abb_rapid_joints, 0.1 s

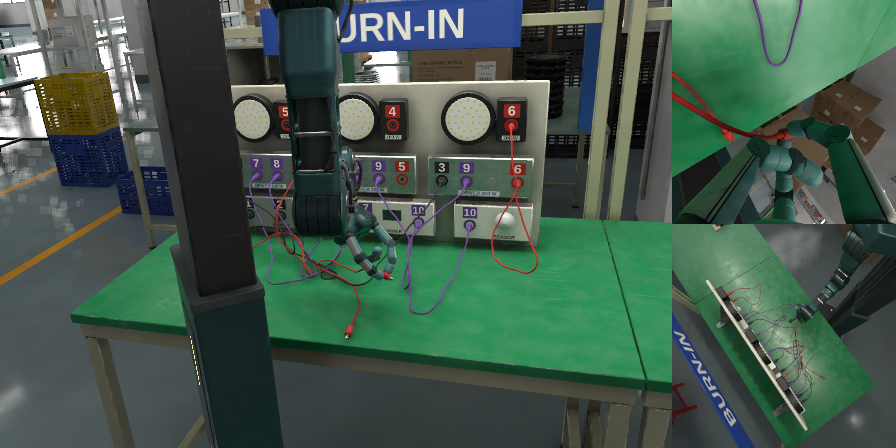R joints -62 -12 108 -5 -99 136, 226 97 106, 22 -67 -71, 16 -69 70, 21, tips 0 30 106, 11 6 149, -12 7 150. Torso joints 830. Base. Camera -232 -895 676, 32 87 -39, 93 -37 -7
MoveAbsJ [-62.2,-11.7,108.5,-5.1,-98.6,136.1], vmax, fine, tool0;
g_MoveTo 21.0;
Set_thumb [0.0,29.9,106.0];
Set_index [10.9,6.3,149.2];
Set_middle [-12.0,6.9,149.9];
Set_torso [830.0];
Set_base [0.0,0.0,0.0];

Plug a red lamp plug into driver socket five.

MoveAbsJ [-62.9,-13.7,116.0,-6.1,-102.0,121.3], vmax, fine, tool0;
g_MoveTo 17.1;
Set_index [-9.9,-5.6,133.5];
Set_middle [8.7,-4.9,135.2];
Set_base [0.1,0.0,0.0];
